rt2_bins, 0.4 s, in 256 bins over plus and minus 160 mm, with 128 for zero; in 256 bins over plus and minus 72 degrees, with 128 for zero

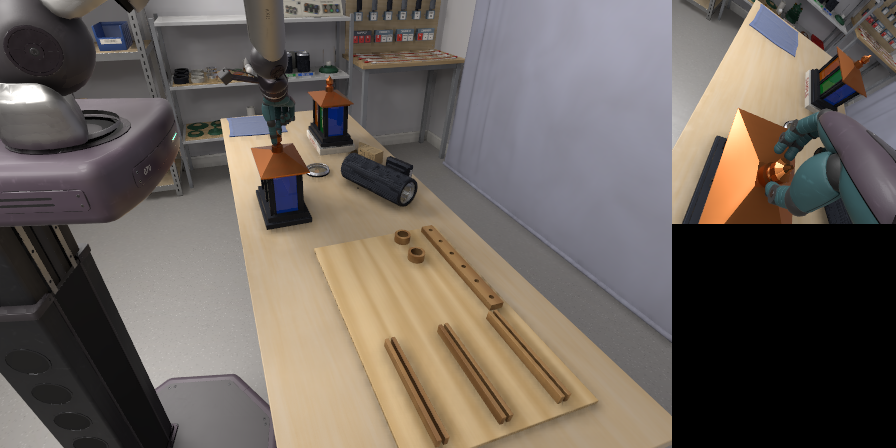R 282 449 221, 0 -1 -100, 2 100 -1, 33, tips 15 23 125, 24 70 125, 6 70 125, -10 40 66, -21 39 59. Base. Camera 367 -487 578, 7 82 -56, 100 -8 1

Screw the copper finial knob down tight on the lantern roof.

0 129 128 127 128 128 205 168 128 128 128 128 128 128 128 128 128 128 128 128 128 128 128 128 128 128
